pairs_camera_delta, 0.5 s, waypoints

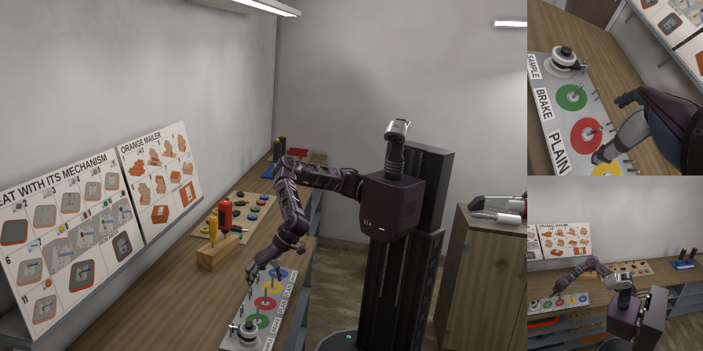R 3 327 1277, -4 95 31, -96 5 -26, 81, tips 13 -10 103, 20 87 105, 5 87 105, -8 34 55, -18 32 50. Base. Camera 817, 4 -95 -32

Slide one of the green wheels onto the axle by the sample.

position x=+7 y=-6 z=+21 rotation rx=+0.3 ry=-0.3 rz=-0.2 grip=-15 thumb thumb_x=+0 thumb_y=+9 thumb_z=+2 index index_x=+0 index_y=-10 index_z=+0 middle middle_x=+0 middle_y=-9 middle_z=+0 ring ring_x=+0 ring_y=+0 ring_z=+0 little little_x=+0 little_y=+0 little_z=-1 | base forward=+0 left=+0 turn_left=+0.0
